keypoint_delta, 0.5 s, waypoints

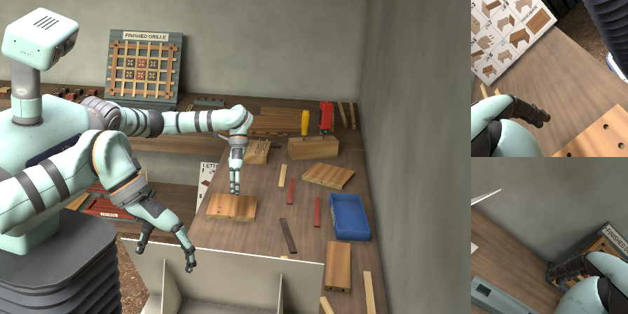R -110 531 766, 0 100 0, 92 0 -40, 81, tips 13 -10 103, 18 89 104, 3 90 105. L 10 777 1529, 0 99 13, -1 -13 99, 81, tips 13 11 103, 17 -87 105, 3 -90 105. Base. Camera 893, 1 41 91, 100 -2 0

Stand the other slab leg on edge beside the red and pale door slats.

R502500503500500500500500500t500500500i500500500m500500500 L502502503499501498499500498t500500500i500499500m500500500 B504578518
